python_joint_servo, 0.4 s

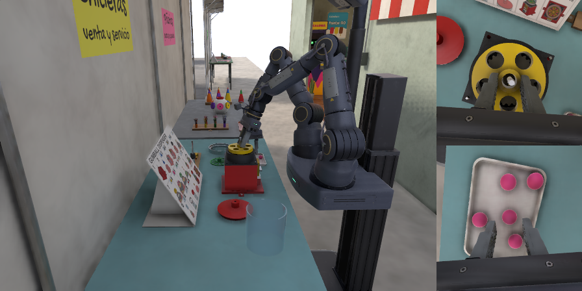R joints 50 26 12 120 -26 34 -121, 299 -364 49, -5 20 -98, 97 25 0, 36. L joints -86 49 -44 105 -4 41 64, 383 -74 206, 39 10 -91, 24 -97 -1, 30. Torso joints 502. Base. Camera 484 1148 641, 0 -94 -34, -100 1 -2
right.servo_j([0.866, 0.461, 0.217, 2.097, -0.446, 0.586, -2.115])
right.gripper.move(0.036)
left.servo_j([-1.496, 0.853, -0.771, 1.835, -0.066, 0.710, 1.116])
left.gripper.move(0.030)
torso.move(0.502)
base.move(0.000, 0.000, 0.000)

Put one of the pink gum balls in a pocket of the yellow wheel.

left.servo_j([-1.487, 0.870, -0.763, 1.837, -0.061, 0.691, 1.119])
left.gripper.move(0.000)
base.move(0.000, 0.000, 0.001)
